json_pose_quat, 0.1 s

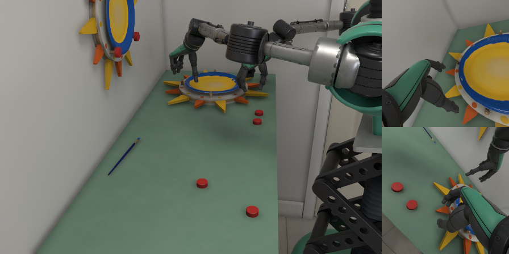R 451 -138 72, 1 -1 -100, 82 57 0, 41, tips 15 19 124, 24 75 126, 6 75 125, -10 40 66, -22 39 60. L 689 -80 103, 1 -1 -100, -92 40 -2, 96, tips 15 12 123, 24 -106 124, 6 -106 125, -9 -40 66, -21 -39 60. Base. Camera 18 1131 603, 42 -78 -46, -89 -46 -3
{"right": {"position": [0.451, -0.138, 0.072], "rotation": [0.005, 0.466, 0.885, -0.001], "gripper": 0.041, "thumb": [0.015, 0.019, 0.124], "index": [0.024, 0.075, 0.126], "middle": [0.006, 0.075, 0.125], "ring": [-0.010, 0.040, 0.066], "little": [-0.022, 0.039, 0.060]}, "left": {"position": [0.689, -0.080, 0.103], "rotation": [0.001, -0.547, 0.837, -0.009], "gripper": 0.096, "thumb": [0.015, 0.012, 0.123], "index": [0.024, -0.106, 0.124], "middle": [0.006, -0.106, 0.125], "ring": [-0.009, -0.040, 0.066], "little": [-0.021, -0.039, 0.060]}, "base": [0.000, 0.000, 0.000]}

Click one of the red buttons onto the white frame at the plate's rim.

{"right": {"position": [0.429, -0.107, 0.065], "rotation": [0.003, 0.385, 0.923, -0.002], "gripper": 0.043, "thumb": [0.015, 0.018, 0.124], "index": [0.024, 0.076, 0.126], "middle": [0.006, 0.076, 0.125], "little": [-0.021, 0.039, 0.059]}, "left": {"index": [0.024, -0.106, 0.125], "middle": [0.007, -0.106, 0.125], "ring": [-0.010, -0.041, 0.066]}}
